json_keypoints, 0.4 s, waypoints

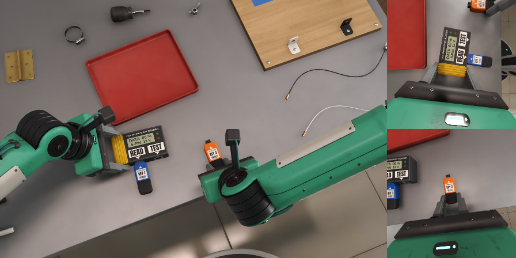R 377 182 817, 43 28 -86, 54 -84 0, 27. L 362 392 819, 22 -44 -87, -89 -45 0, 65. Camera 128 186 1740, 32 7 -94, 22 -98 1
{"right": {"points": [325.3, 149.1, 920.5, 363.9, 202.2, 817.3, 389.3, 162.7, 817.2]}, "left": {"points": [335.5, 445.5, 923.4, 324.6, 373.3, 819.2, 400.3, 411.4, 819.3]}}

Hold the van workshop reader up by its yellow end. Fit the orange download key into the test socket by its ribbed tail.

{"right": {"points": [320.1, 155.9, 974.0, 366.0, 197.6, 870.8, 376.8, 180.8, 870.8]}, "left": {"points": [338.1, 443.5, 967.1, 332.6, 373.5, 862.9, 398.7, 408.2, 862.9]}}
